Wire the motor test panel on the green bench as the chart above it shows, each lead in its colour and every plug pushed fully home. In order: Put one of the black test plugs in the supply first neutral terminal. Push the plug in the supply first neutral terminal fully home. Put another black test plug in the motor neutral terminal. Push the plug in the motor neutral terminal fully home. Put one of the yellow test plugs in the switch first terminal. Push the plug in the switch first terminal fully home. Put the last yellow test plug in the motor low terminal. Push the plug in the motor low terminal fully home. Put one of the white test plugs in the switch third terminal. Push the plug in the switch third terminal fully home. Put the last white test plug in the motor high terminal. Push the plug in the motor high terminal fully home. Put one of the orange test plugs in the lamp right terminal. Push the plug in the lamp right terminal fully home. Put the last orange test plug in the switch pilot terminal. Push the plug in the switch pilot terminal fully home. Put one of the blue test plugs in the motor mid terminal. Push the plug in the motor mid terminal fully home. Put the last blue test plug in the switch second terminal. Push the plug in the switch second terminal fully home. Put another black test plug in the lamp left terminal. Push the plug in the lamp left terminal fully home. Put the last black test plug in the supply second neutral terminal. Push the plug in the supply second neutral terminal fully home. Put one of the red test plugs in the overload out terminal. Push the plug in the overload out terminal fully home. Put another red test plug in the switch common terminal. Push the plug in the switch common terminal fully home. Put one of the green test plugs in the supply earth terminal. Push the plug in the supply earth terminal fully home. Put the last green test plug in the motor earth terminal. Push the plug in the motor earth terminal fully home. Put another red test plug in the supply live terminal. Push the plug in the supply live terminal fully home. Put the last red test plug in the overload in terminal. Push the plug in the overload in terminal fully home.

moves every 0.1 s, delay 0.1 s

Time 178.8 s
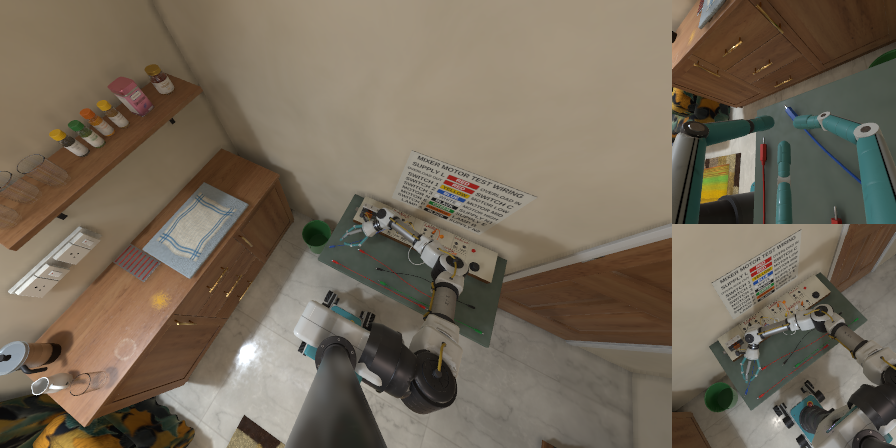C565 R509789358422562488559578519026t500481699i516510699m483510699e598696294

R472528496493505503500e468521503
R482524497
R490515499
R496508499
hold
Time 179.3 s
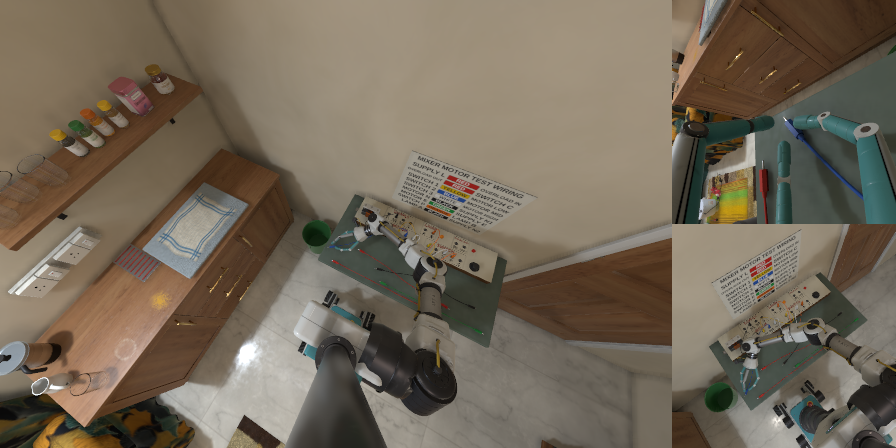C565 R499799357419557487557582508026t500481699i516510699m483510699e586706295

hold
R499499499
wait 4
R500499500
hold
hold
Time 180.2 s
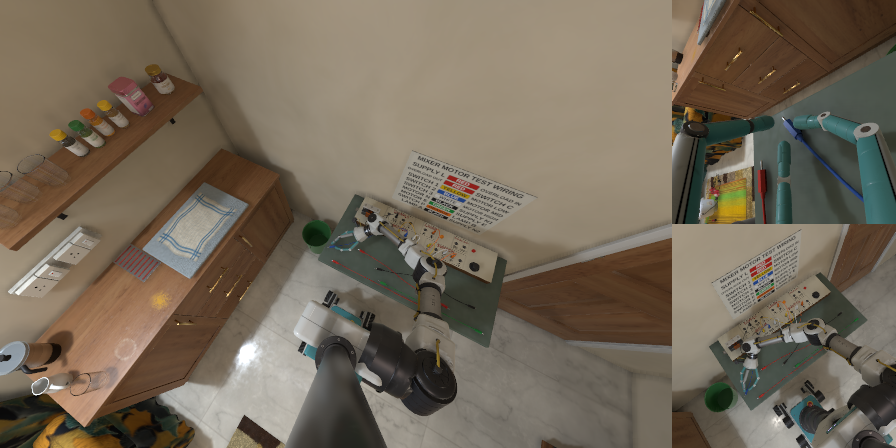C565 R499800357419558487557582509026t500481699i516510699m483510699e585706295

R499499500
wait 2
R495505498500501500500
R492510496
R492513496500501500500
R495512497t500502500i499499500m502499500
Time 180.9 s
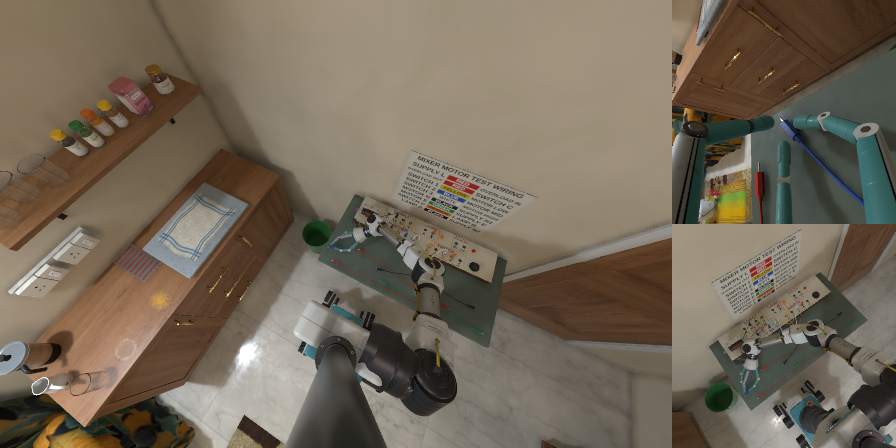C565 R498802356419557488557582508026t500481699i516510699m483510699e584707295

R498510499t500506498i493496498m507496498
R499508499t500502500i499499500m502499500
R499505499t500504500i497498500m503498500
Rt500502501i499500501m502500501
R499502499t500501500i500502501m500502501
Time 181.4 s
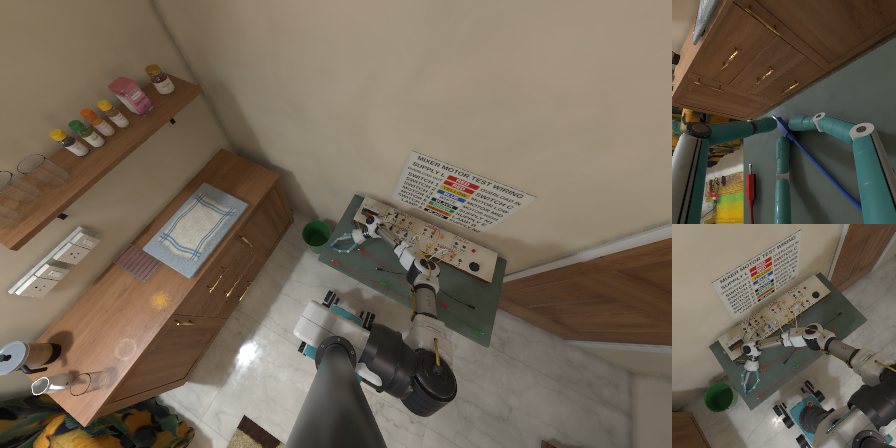C565 R497806356419557488557582508015t500485699i512505698m488505698e581710295

Rt500506497i491497497m509497497
Rt500513495i482492493m518492493
Rt500519492i475488488m525488488
Rt500513495i476490489m524490489
Rt500510496i479493491m521493491
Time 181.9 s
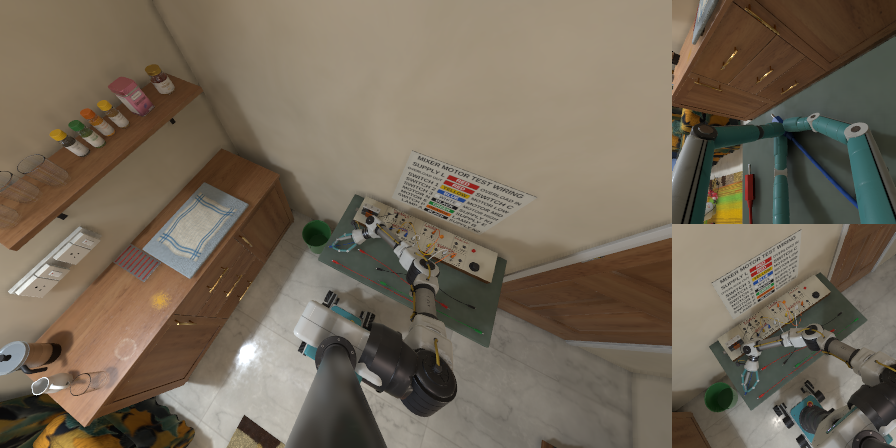C565 R497806356419557488557582508002t500495695i508500697m492500697e580710295

Rt500510496i478493490m522493490
R500499500
R500496500
R500491499
R505485498
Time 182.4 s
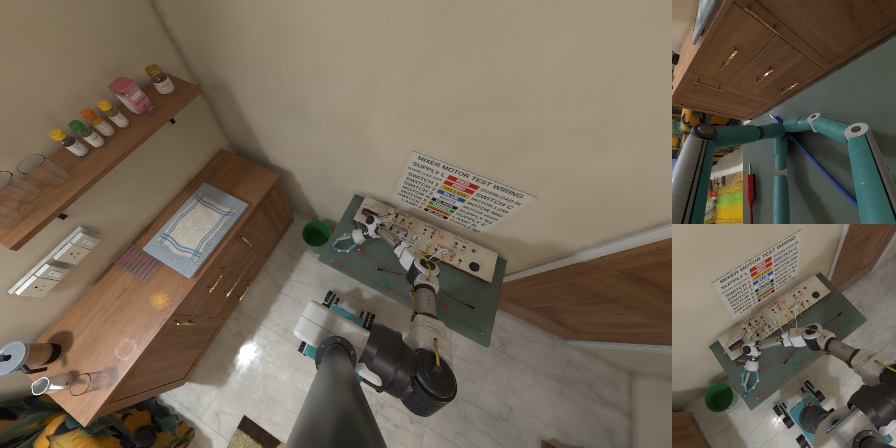C565 R498805356419557488557582508001t500496695i508501697m492501697e581710294

R512480496i477493490m523492490
R524476493501500498500e537480495
R537472490502500496500t500508497e548472492
R550470487503500491500
R559469485505499487500
